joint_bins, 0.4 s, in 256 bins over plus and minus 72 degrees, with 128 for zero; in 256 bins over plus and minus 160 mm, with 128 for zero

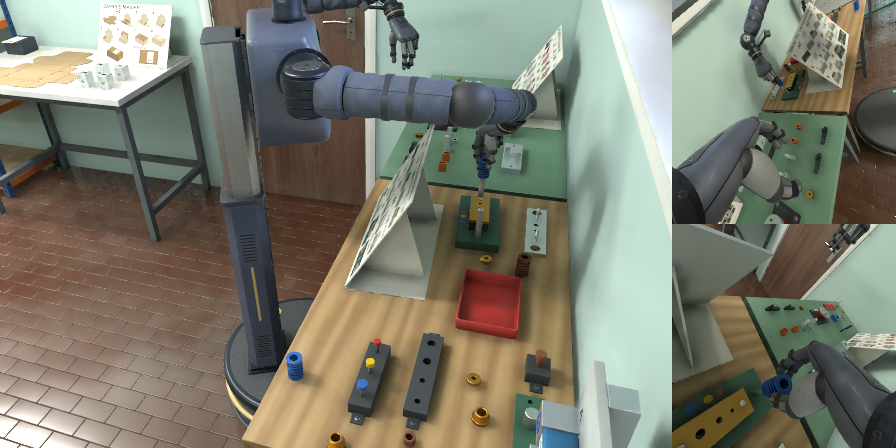R joints 91 28 -110 78 129 -51 -68, 549 -64 956, 1 -3 -100, -15 99 -3, 24, tips 15 27 124, 24 66 125, 6 67 125, -10 43 56, -22 42 51. L joints 103 90 -98 103 123 -75 -60, 418 400 1093, 0 0 -100, -33 94 0, 57, tips 15 -11 124, 24 -82 125, 6 -83 126, -10 -40 66, -21 -40 59. Torso joints 759. Base. Camera -6 -1329 1672, 9 82 -56, 99 -13 -4

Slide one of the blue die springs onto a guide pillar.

127 128 128 127 128 129 128 25 128 128 128 128 128 128 128 128 128 128 128 128 128 128 128 128 128 128 128 128 128 128 150 128 128 128 128 128 128 128 128 128 128 128 128 128 128 128 128 128 128 128
